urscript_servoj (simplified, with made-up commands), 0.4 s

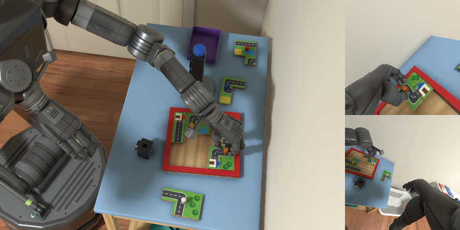R joints 123 44 -80 132 -97 97 -93, 402 -123 283, 0 0 -100, 100 0 0, 96, tips 15 -12 123, 21 106 124, 4 106 125, -13 107 122, -28 104 102. L joints 70 20 -50 68 27 -74 42, 705 173 44, 2 1 -100, -99 -14 -2, 20, tips 15 -29 125, 24 -65 125, 6 -65 125, -10 -41 64, -22 -39 59. Torso joints 179. Base. Camera 868 -474 1162, -27 50 -82, 88 48 1
right: servoj([2.1458, 0.7725, -1.4001, 2.3104, -1.6985, 1.6845, -1.6239])
right: rq_move(0)
right: set_thumb([0.015, -0.012, 0.123])
right: set_index([0.021, 0.106, 0.124])
right: set_middle([0.004, 0.106, 0.125])
right: set_ring([-0.013, 0.107, 0.122])
right: set_little([-0.028, 0.104, 0.102])
left: servoj([1.2198, 0.3526, -0.8770, 1.1828, 0.4725, -1.2849, 0.7360])
left: rq_move(201)
left: set_thumb([0.015, -0.029, 0.125])
left: set_index([0.024, -0.065, 0.125])
left: set_middle([0.006, -0.065, 0.125])
left: set_ring([-0.010, -0.041, 0.064])
left: set_little([-0.022, -0.039, 0.059])
set_torso([0.179])
set_base([0.000, 0.000, 0.0000])

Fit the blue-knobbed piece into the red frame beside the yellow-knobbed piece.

right: servoj([2.1470, 0.7714, -1.3995, 2.3105, -1.6975, 1.6854, -1.6230])
left: servoj([1.2756, 0.5009, -0.8271, 1.3672, 0.6772, -1.3681, 0.5434])
left: rq_move(176)
left: set_thumb([0.015, -0.024, 0.125])
left: set_index([0.024, -0.069, 0.125])
left: set_middle([0.007, -0.069, 0.125])
left: set_ring([-0.010, -0.041, 0.066])
left: set_little([-0.021, -0.039, 0.059])
set_base([0.000, 0.000, 0.0003])
